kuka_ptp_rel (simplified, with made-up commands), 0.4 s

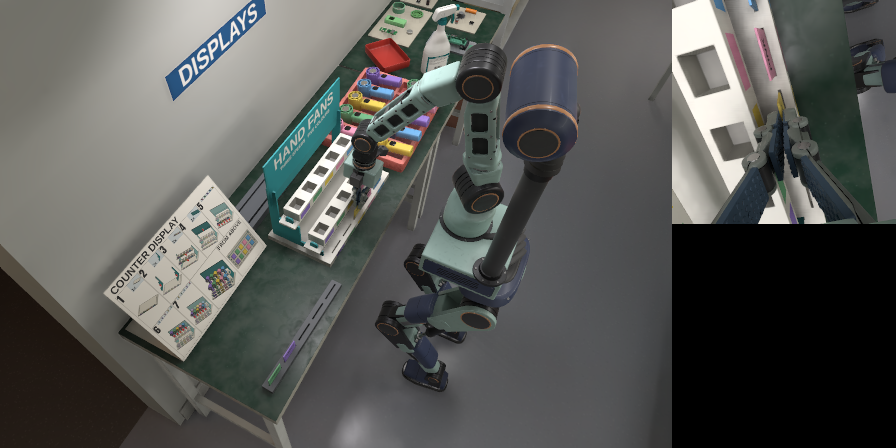R joints -39 7 -31 138 4 34 96, 342 47 79, 4 -1 -100, -100 3 -4, 2. Torso joints 291. Base. Camera -27 914 1266, 27 -52 -81, -89 -46 0

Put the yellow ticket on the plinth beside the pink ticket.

PTP_REL {A1 1.33, A2 2.82, A3 0.85, A4 0.76, A5 3.04, A6 -3.14, A7 -3.03}
GRIP(0.0)
